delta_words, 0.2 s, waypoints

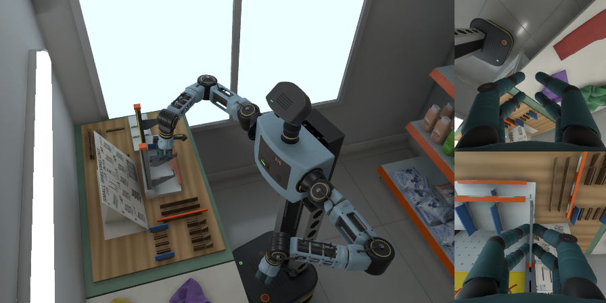R -251 1349 1225, -16 99 -5, 26 0 -97, 0, tips 18 -5 131, 19 8 130, -19 7 130, -19 -6 130. L 163 1360 682, -11 99 6, -48 0 -88, 15, tips 19 15 131, 19 -16 131, -19 -15 131, -19 16 131. Base. Camera 1611, 2 73 68, 100 -2 0

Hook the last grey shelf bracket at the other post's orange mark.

R left 4 near 2 open 1t500518490i500471481m500472482r500527482 L near 1 tipaway 0 open 1t500500499i500500499m500499500r500500500 B500500500
